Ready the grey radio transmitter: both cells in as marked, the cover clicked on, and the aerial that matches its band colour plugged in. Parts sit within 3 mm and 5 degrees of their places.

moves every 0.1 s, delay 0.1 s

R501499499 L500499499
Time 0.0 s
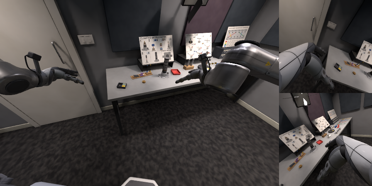C540 R561562363455562564581499558104t509490633i525612635m507613635r489613631e642543284 L419561359563557553568493427104t509510633i525388635m506387635r489387631e349569259

R501497499 L500497499
R500492499e500494501 L501492499e500493501
R500486499e500487501 L501485498e500486501
R501479498e500481501 L501479498e500479501
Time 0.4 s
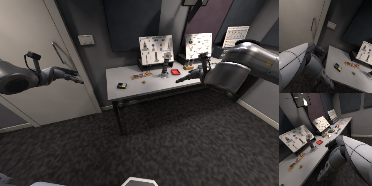C540 R561562363455562564581499558104t509490633i525612635m507613635r489613631e642544284 L419561359563557553568493427104t509510633i525388635m506387635r489387631e349570259

R501474498e500478500 L500474498e500475502
R501470499e499474501 L500470499e500472503
R500473499e499475501 L501472499e500473503
R500476499e500477501 L501475499e500476502
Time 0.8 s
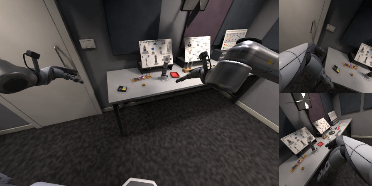C540 R561560363455562564581499558104t509490633i525612635m507613635r489613631e642543284 L418559359563558553568493427104t509510633i525388635m506387635r489387631e349570259

R501476499e500478500 L501475499e500476501
R501476499e500478500 L500476498e500477501
R501479498e500480500 L501479498e500480501
R500479498e500481501 L501479499e500480501
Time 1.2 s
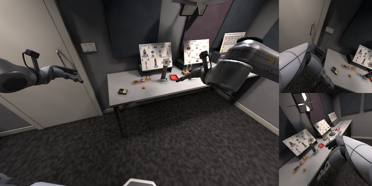C540 R561560363455562564581499558104t509490633i525612635m507613635r489613631e642542284 L418559359563558552568493427104t509510633i525388635m506387635r489387631e349569260

R500478499e500479501 L501478499e500478501
R501478499e500479501 L500477499e500477501
R501478498e500479500 L500477498e500478501
R501479498e500480500 L500479498e500480501
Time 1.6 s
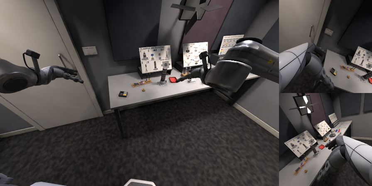C540 R562560363455562564581499558104t509490633i525612635m507613635r489613631e642543284 L418559359563558553568493427104t509510633i525388635m506387635r489387631e349569259

R500485499e500484501 L501485498e501484500
R500492499e500491501 L501492499e501491500
hold
hold
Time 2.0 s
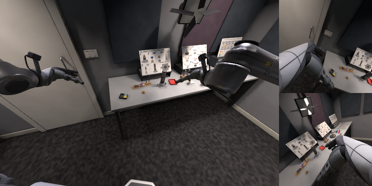C540 R561562363455562564581499558104t509490633i525612635m507613635r489613631e642543284 L419561359563558552568493427104t509510633i525388635m506387635r489387631e349570259

hold
hold
hold
R500500498500500501500
R495505496498499505500
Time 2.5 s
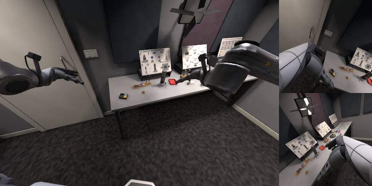C540 R561562363455562564581499558104t509490633i525612635m507613635r489613631e642543284 L419561359563557553568493427104t509510633i525388635m506387635r489387631e349570259

R488513492495497511500e501508499
R481521488491495517500e503509496 Le500497501
R475526482488495524500e505512494
R468528475484496532500e505516492
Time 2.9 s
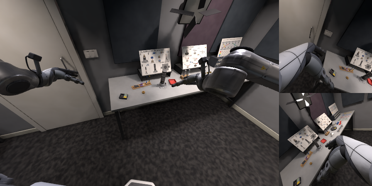C540 R555569359441558556577519561104t509490633i525612635m507613635r489613631e643545283 L419561359563558553568493427104t509510633i525388635m506387635r489387631e349569259

R463527469479498539500e504518491
R460523465474500546500e507520487
R460515462469504552500e506523485
R464505464463508557500e508524481
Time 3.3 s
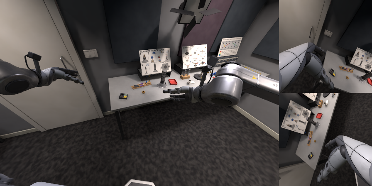C540 R538578346415530542549574546104t509490633i525612635m507613635r489613631e645552280 L419561359563557552568493427104t509510633i525388635m506387635r489387631e349569259

R471494470458513561500e507524479
R482485481454519563500e508526476
R495482495450524564500e507527475
R510483510447527565500e504530474
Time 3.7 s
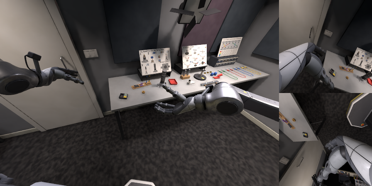C540 R527573337420485559473595487104t509490633i525612635m506613635r489613631e647561272 L419561359563557552568493427104t509510633i525388635m506387635r489387631e349569259

R525491523446531565500e504529473
R541503532446534563500
R553519535448537560500
R563536533450539557500
